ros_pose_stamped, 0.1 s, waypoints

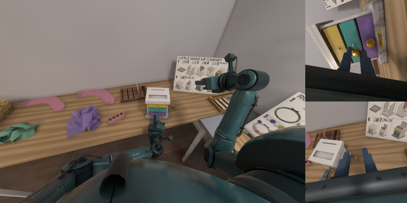R 464 -364 306, 84 7 -54, 8 -100 0, 29. L 486 -145 77, 96 -29 -1, 13 47 -87, 20. Base. Head -15 44. Camera 109 -21 588, 70 -19 -69, -26 -97 0
right_pose: {position: {x: 0.4636, y: -0.3639, z: 0.3059}, orientation: {x: -0.877, y: -0.034, z: -0.478, w: 0.021}}
right_gripper: {position: 0.0291}
left_pose: {position: {x: 0.4861, y: -0.1453, z: 0.0775}, orientation: {x: -0.265, y: 0.661, z: -0.442, w: 0.546}}
left_gripper: {position: 0.0199}
base: {forward: 0.0000, left: 0.0000, turn_left: 0.000}
head: {pan: -0.261, tilt: 0.768}

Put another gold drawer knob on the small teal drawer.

right_pose: {position: {x: 0.4632, y: -0.3640, z: 0.3053}, orientation: {x: -0.878, y: -0.035, z: -0.478, w: 0.022}}
left_pose: {position: {x: 0.4897, y: -0.1495, z: 0.0802}, orientation: {x: -0.265, y: 0.661, z: -0.442, w: 0.545}}
left_gripper: {position: 0.0000}
base: {forward: -0.0001, left: -0.0002, turn_left: 0.000}
head: {pan: -0.259, tilt: 0.768}
